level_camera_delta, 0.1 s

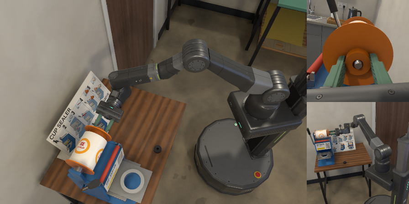R -216 951 462, -35 0 -94, -90 -26 34, 39. Base. Camera 1296, 1 84 54, 100 -1 0

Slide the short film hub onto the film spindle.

R495500487500500500461 B500500500
